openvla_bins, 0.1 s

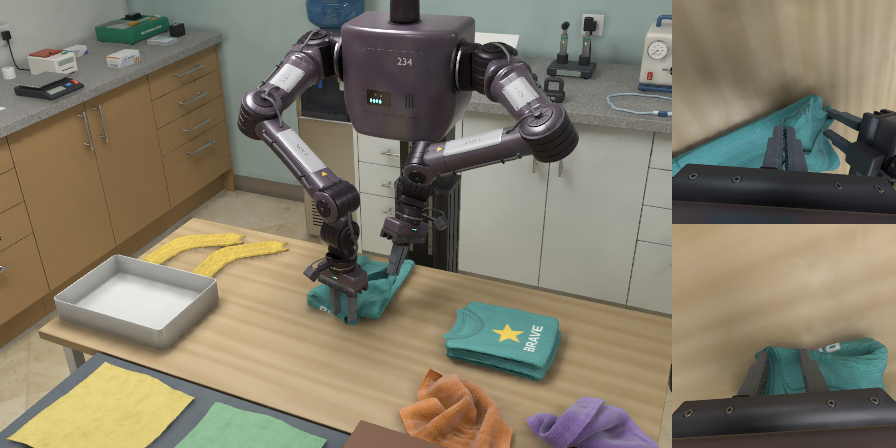R 19 201 1659, 5 88 47, -73 -29 62, 36. L 134 106 1691, -25 95 20, -69 -3 -72, 3. Base. Camera 985, -5 -88 -47

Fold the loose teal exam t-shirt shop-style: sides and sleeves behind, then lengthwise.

128 129 128 128 128 128 84 128 128 128 128 128 128 8 128 128 128
